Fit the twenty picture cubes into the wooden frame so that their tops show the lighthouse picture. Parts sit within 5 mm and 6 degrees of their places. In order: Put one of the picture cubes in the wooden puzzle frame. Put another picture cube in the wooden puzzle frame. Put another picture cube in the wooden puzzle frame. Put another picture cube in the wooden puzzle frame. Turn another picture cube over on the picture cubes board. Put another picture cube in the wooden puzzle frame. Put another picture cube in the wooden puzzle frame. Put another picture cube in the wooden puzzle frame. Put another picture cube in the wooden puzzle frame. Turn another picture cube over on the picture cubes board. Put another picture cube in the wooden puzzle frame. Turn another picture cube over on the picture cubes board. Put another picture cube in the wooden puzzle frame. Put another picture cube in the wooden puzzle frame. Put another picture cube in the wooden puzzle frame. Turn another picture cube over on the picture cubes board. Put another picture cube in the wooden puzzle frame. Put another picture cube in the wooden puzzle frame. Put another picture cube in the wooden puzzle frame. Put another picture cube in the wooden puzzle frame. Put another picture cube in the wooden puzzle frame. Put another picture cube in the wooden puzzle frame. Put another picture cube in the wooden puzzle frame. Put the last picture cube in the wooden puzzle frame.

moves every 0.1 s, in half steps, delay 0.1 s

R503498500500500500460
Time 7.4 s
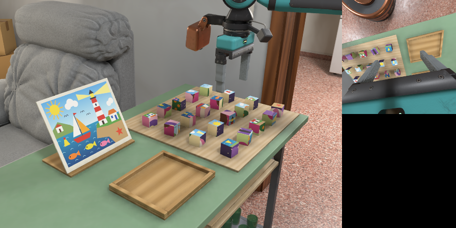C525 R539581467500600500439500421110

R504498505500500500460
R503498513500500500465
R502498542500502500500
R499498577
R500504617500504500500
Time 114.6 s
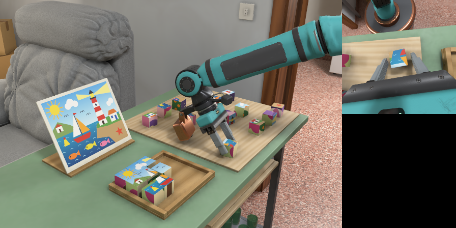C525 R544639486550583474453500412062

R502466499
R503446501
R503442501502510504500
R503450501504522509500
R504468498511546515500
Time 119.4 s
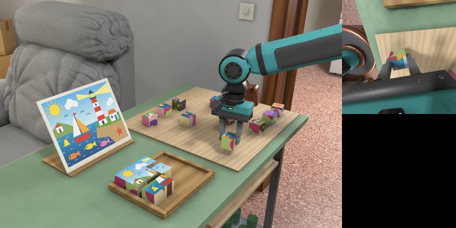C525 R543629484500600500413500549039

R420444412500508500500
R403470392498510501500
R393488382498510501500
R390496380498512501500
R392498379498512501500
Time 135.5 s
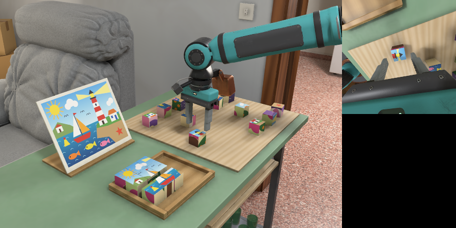C525 R521629502500600500427500569062

hold
hold
R501512499
R501526499
R501546499
R501554499
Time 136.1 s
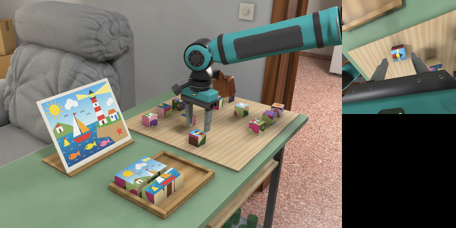C525 R521631501500600500428500569062

R501546499
R503532500
R503514500
hold
hold
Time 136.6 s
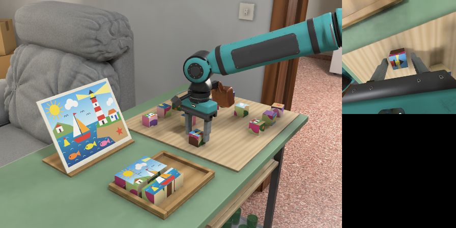C525 R521639501500600500428500569062

hold
R501498499500500500472
hold
hold
hold
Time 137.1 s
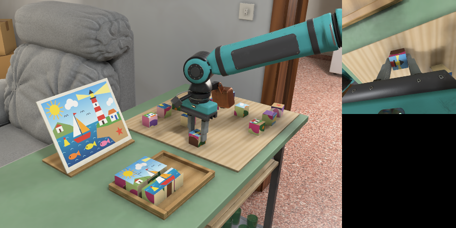C525 R521639501500600500428500569039

hold
R501498501500500500493
R501496501500500500504
R503490500
R501476499
R500446497
R495418491500498500500
R477402473500496500500
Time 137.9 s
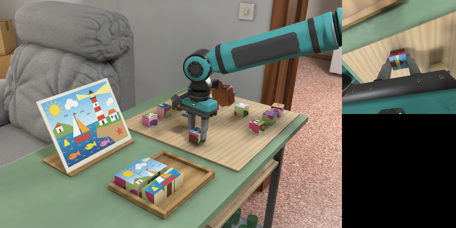C525 R521635501500600500428500569039

R456406448500494500500
R429430419500492500500
R410458398499492501500
R399480383499490501500
R397492381499490501500
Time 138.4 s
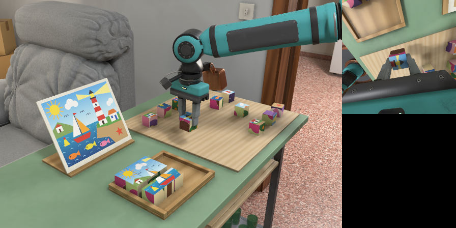C525 R509620488501600501425500566039

R406502388498490501500
R420508405498492501500
R442514429498494501500
R460518453498496501500
R479520473
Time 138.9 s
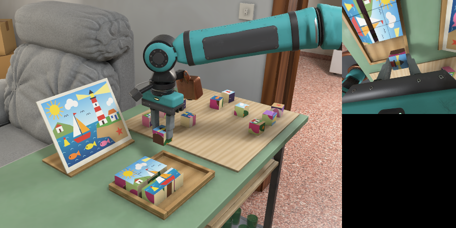C525 R492621469500600500421500561039

R491518489
R500516497
R502512499
hold
R503502500
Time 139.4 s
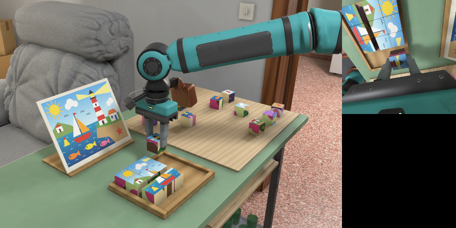C525 R490625466500600500421500561039

hold
hold
hold
R500506500
R502518499
R502536499
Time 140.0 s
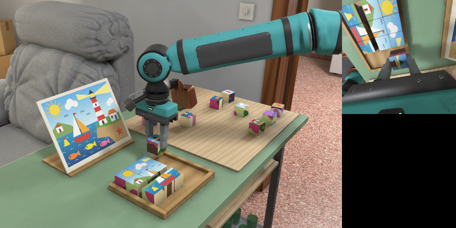C525 R490626466500600500421500561039

R503550500
R503554500
R503550500
R500538500
R500524500
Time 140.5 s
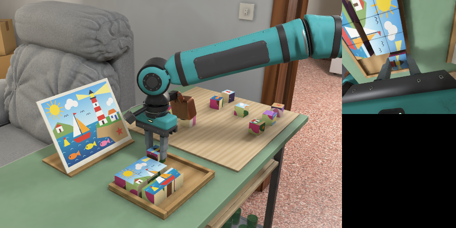C525 R490636466500600500421500561039

R497514500
R497504500
hold
hold
hold
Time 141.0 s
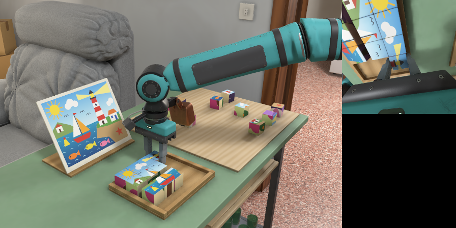C525 R489639466500600500421500561039

R503498500500500500510
R503498500500500500503
R503496500
R502488499
R500474500
R501446502
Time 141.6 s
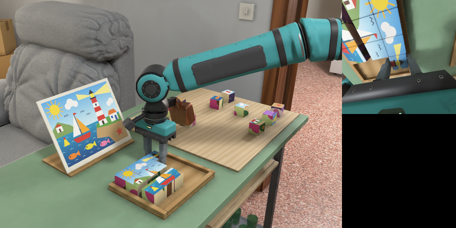C525 R489638466500600500421500561042

R504422505500498500500
R515414519500494500500
R525422539500486500500
R544446575500476500500
R561470609500466500500
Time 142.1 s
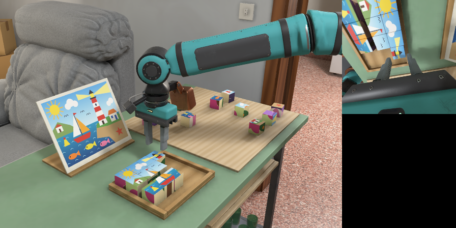C525 R491625470500600500418500557042

R575488633500456500500
R584494648501452502500
R588496653501450502500
R589498656500450500500
R589496657502448499500
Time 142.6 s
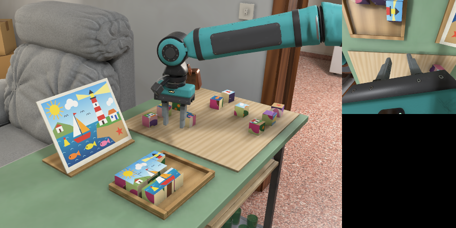C525 R506623497500600499405500530042

R588498656502448499500
R590498658502448500500
R589498656502448500500
R589498658502450500500
R590498656502450500500
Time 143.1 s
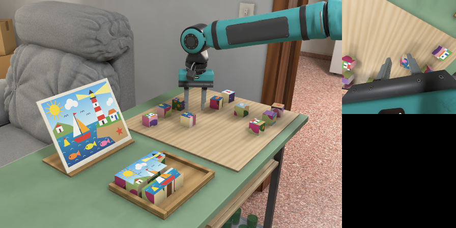C525 R523623528500600499400500494042

R589498657502450500500
R589498657502448500500
R588498657502448500500
R589498656502448501500
R586498655503450499500
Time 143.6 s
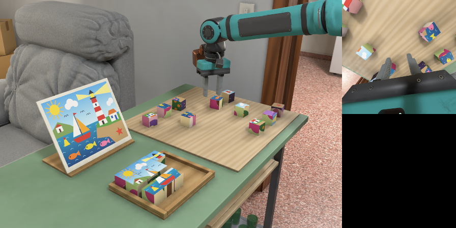C525 R540622559500600499409499459042

R585502650503450499500
R575504634503456499500
R565510614501462498500
R548514582501472498500
R533518557501482498500
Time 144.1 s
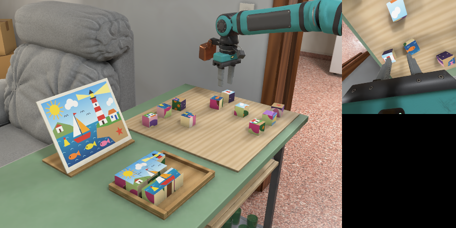C525 R555624587500600500426500433042

R518520531
R510518513501496501500
R503516503
R501512499
hold
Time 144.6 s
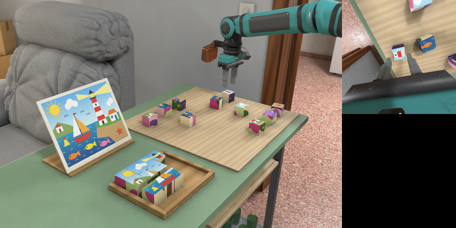C525 R559628593500600500430500429042

R500502497
hold
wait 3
R499496496
hold
hold
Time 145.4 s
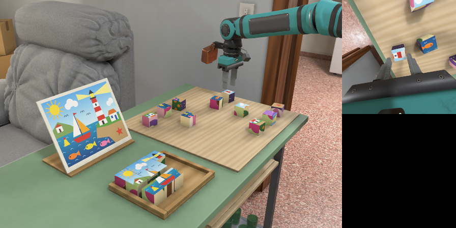C525 R558629592500600500430500429042

hold
hold
R500510497500500500520
R500526497
R500546497
R500554497
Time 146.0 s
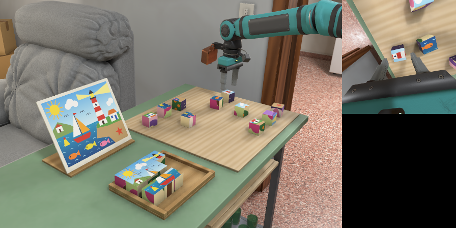C525 R558631592500600500430500429062

R500548497
R500532497
hold
hold
hold
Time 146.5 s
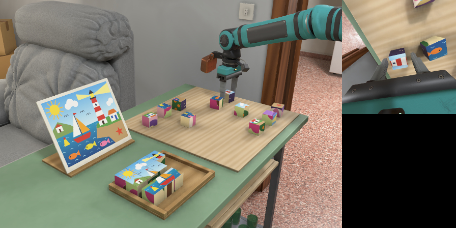C525 R558639592500600500430500429062

hold
R500498497500500500472
hold
hold
hold
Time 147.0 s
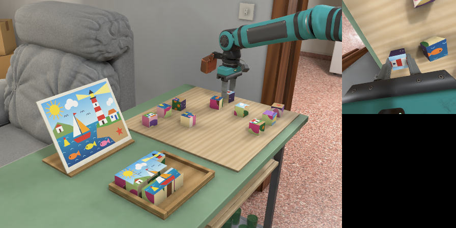C525 R558639592500600500430500429039

hold
R501498499500500500494
R501492499
R501484499
R499462496
R497432491501498499500
R490408476501492499500
R479400450500482500500
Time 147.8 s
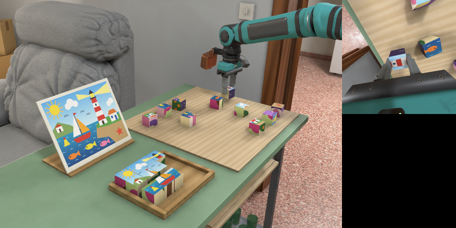C525 R558631591500600500431500428039

R465414414500470500500
R450442380500458500500
R440468357500450500500
R435486344500444500500
R432494340498442501500
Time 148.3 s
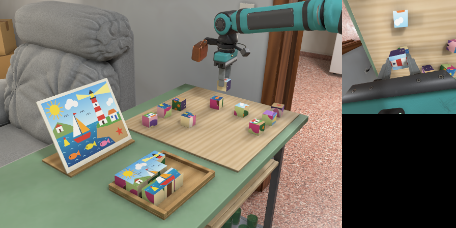C525 R548620569500600501453501412039

R432496337498442501500
R433498337498442501500
R433498337498442501500
R433500337498442500500
R431498337498442500500
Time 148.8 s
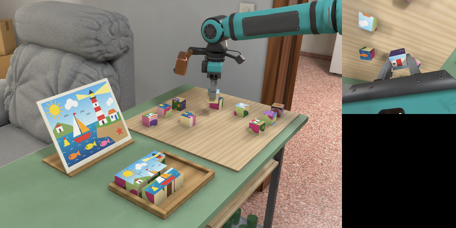C525 R534619537500600501492501400039

R431500337498442500500
R431498338498442500500
R432498337498442502500
R432498338498442502500
R432500338498442501500
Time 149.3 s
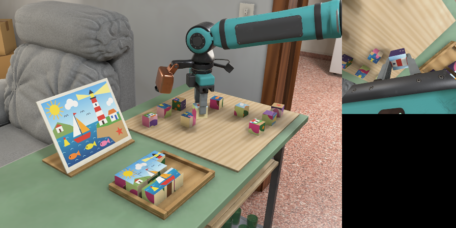C525 R520619505500600501533501405039

R433500339497442501500
R433500340497442501500
R433500341497444501500
R438502353497448501500
R446506370497454500500
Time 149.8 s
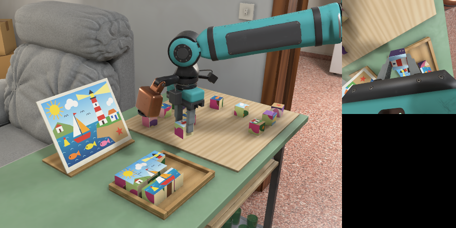C525 R507620473500600501567500425039

R457512398499462501500
R469518426499474501500
R481520455499484501500
R492520478
R498516491500496500500
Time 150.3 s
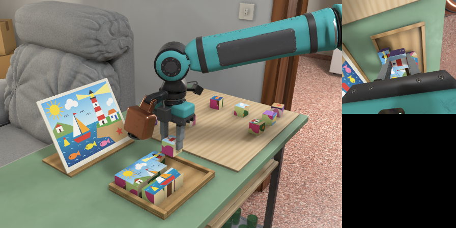C525 R500623458500600500579500439039

R502514496
hold
R503504500
hold
hold
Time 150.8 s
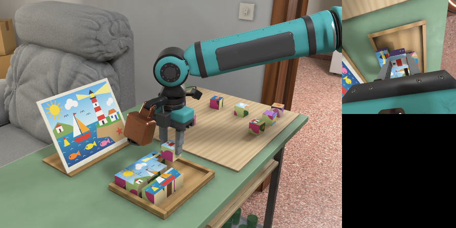C525 R500625458500600500580500439039

hold
R502498499
hold
R503498500
R504498502
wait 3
R503506500
R504516502
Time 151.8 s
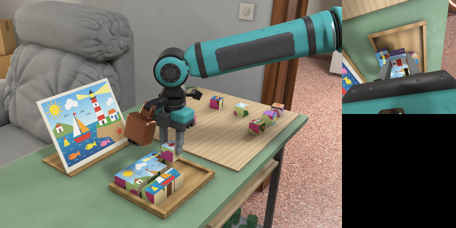C525 R500626458500600500580500439039

R504536502
R503550500
R503556500
R503552500
R502538499
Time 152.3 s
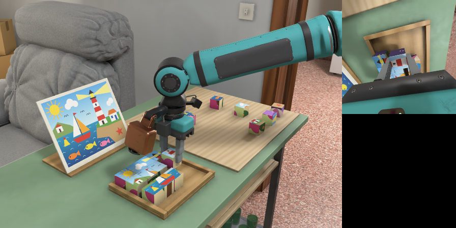C525 R500634458500600500580500439039

R500526500
R499512498
R497504500
hold
hold
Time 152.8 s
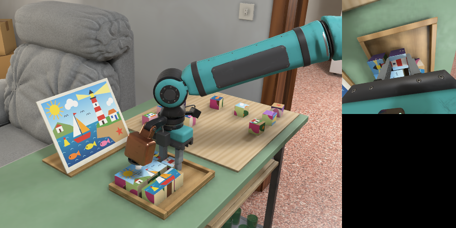C525 R500639458500600500580500439039

hold
R500498500500502500510
R501498502500502500504
R501496502
R503488500
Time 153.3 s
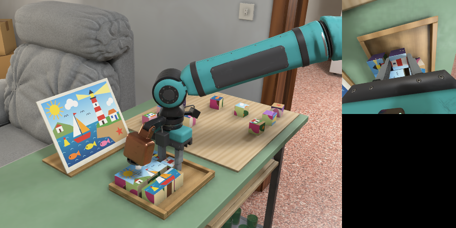C525 R500639458500600500579500439043

R503474500
R503446500
R507422502
R518414514
R535422529
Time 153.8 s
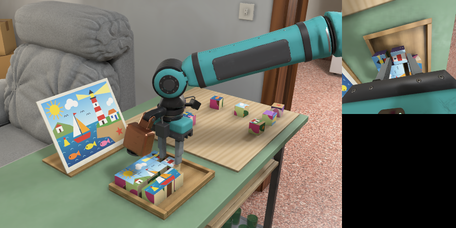C525 R500629459500600500579500439043

R564448554
R591470579500502500500
R613486597
R626494607500504500500
R630496611500504500500
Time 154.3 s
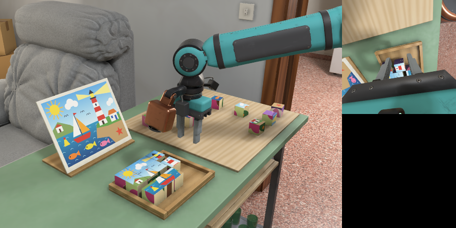C525 R517623474500600500579500438043

R632498612500504500500
R634498613502504499500
R633498613502504499500
R634498613502504499500
R633498613502504499500
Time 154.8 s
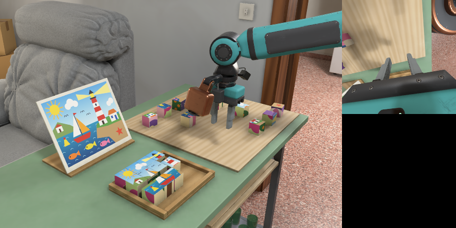C525 R543622496500600499577500436043

R632500611502504499500
R626500608
R614504597502504499500
R597508582
R572516562
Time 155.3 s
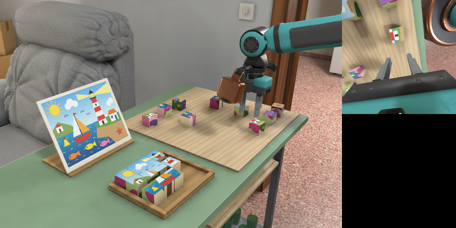C525 R567623517499600499575500434043

R550520541
R528520523
R514520509
R505516503
R501512501
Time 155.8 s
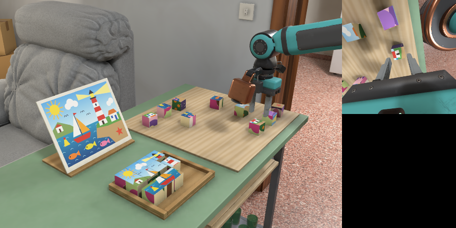C525 R573627522500600500575500434043

hold
R501502499
hold
hold
hold
R501512499500500500519
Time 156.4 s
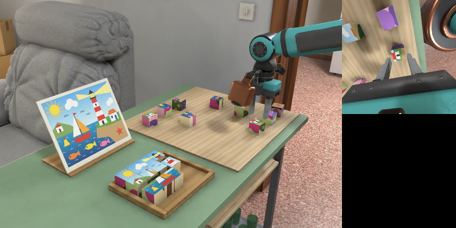C525 R573629522500600500575500434043

R501528499
R501546499
R501554499
R501548499
R501532499
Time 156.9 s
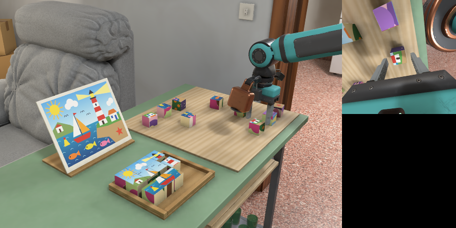C525 R573636522500600500575499434062

R501516499
hold
hold
hold
R501498499500500500472
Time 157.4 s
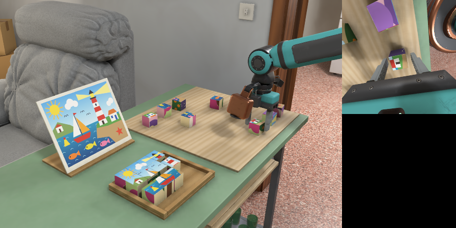C525 R573639522500600500575500434062

hold
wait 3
R500498500501500501493
R500496500501500501504
R501490499
R501476499
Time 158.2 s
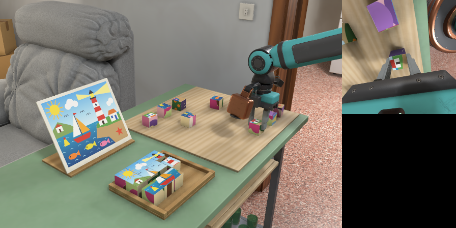C525 R573639522500600500575500434039

R499448496
R494420490
R475404469
R452406443
R423430410499498499500
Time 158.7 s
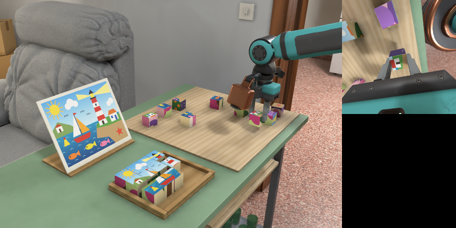C525 R571627520500600500575500434039

R402456386499496499500
R388478370
R382492361498496501500
R380496358498496501500
R381500357498494501500
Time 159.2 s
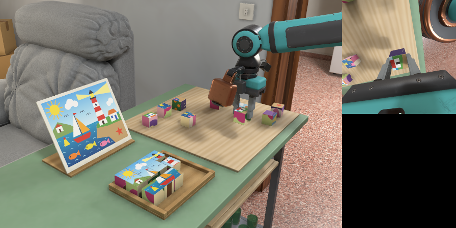C525 R548619494501600501576500436039

R380500358
R380500358497496503500
R381500360497496503500
R385502364
R397504378498496501500
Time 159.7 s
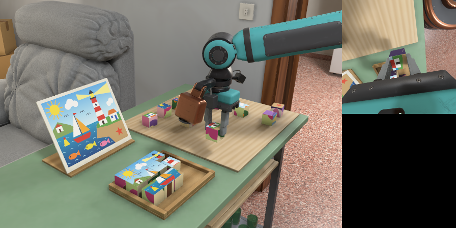C525 R527619469501600500578500438039

R412510396
R437516423
R457520448498498501500
R478522472
R489520486
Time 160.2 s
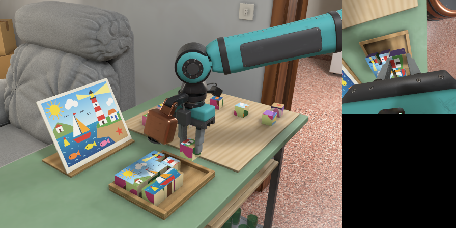C525 R512622452501600500579500439039

R498516494
R502510499
R503506500
hold
hold
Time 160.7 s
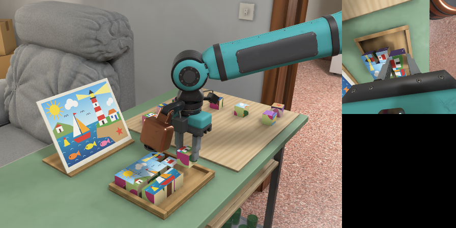C525 R511625450500600500579500439039

hold
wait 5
R504506502
R504516502
R504536502
R503550500
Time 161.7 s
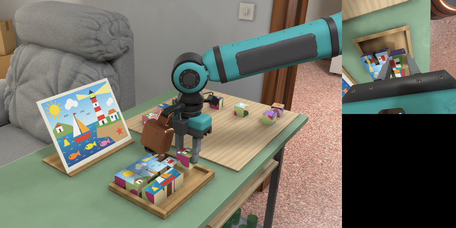C525 R511628451500600500579499439039

R503554500
R503550500
R501540502
R497526502
R489514506
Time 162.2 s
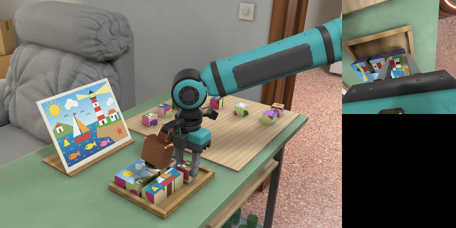C525 R511638451500600500579500439039

R484506509
R484500509
R489498509
hold
hold
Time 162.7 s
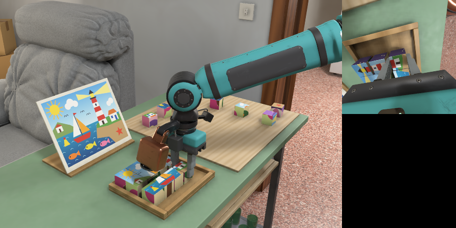C525 R508639452500600500579500439039

hold
hold
R502498499500500500510
R502498499500500500504
R502492499
R501484502
